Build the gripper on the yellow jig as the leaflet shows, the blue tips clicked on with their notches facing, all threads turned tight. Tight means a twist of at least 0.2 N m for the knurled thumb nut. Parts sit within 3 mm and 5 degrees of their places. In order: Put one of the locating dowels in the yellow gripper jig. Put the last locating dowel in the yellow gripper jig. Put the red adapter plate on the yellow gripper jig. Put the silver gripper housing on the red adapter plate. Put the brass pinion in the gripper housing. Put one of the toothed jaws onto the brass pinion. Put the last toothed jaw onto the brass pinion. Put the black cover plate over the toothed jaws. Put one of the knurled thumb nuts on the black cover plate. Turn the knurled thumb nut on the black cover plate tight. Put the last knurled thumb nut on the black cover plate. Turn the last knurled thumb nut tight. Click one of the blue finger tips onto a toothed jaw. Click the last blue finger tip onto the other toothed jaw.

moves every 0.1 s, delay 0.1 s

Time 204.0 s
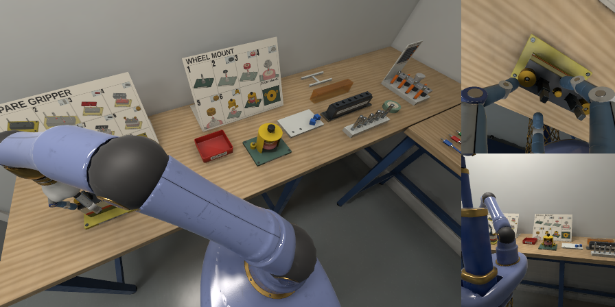C554 R395642307499600499591501542072t500458646i539523647m461522646e468558283 E486554

R494501517
R496500518
R500501519
R501501518t500507500
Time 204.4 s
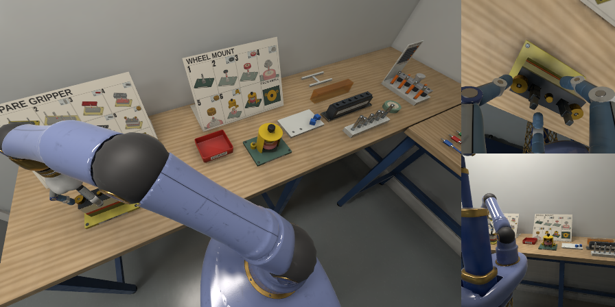C554 R394642313499600498591501543079t500448647i539523647m461522646e468559285 E486554

R492500501t500510499
R485500482t500511499
R499500473t500507499
R519500479t500501500
